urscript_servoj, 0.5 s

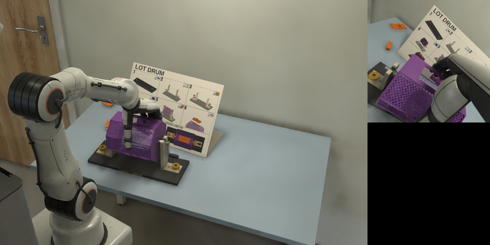R joints -11 -14 137 -2 24 -13, 494 115 154, -1 -1 -100, 97 25 -1, 136, tips 21 -17 174, 30 153 173, 6 151 178, -18 150 173, -39 144 147. Torso joints 414. Base. Camera -487 -734 1116, 68 45 -58, 56 -83 1
servoj([-0.1991, -0.2449, 2.3896, -0.0293, 0.4192, -0.2307])
rq_move(0)
set_thumb([0.021, -0.017, 0.174])
set_index([0.030, 0.153, 0.173])
set_middle([0.006, 0.151, 0.178])
set_ring([-0.018, 0.150, 0.173])
set_little([-0.039, 0.144, 0.147])
set_torso([0.414])
set_base([0.000, 0.000, 0.0000])

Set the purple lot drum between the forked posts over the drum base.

servoj([-0.1996, -0.2716, 2.3651, -0.0565, 0.4783, -0.2319])
set_thumb([0.021, -0.020, 0.174])
set_index([0.030, 0.156, 0.172])
set_middle([0.006, 0.154, 0.176])
set_ring([-0.018, 0.153, 0.171])
set_little([-0.040, 0.146, 0.147])
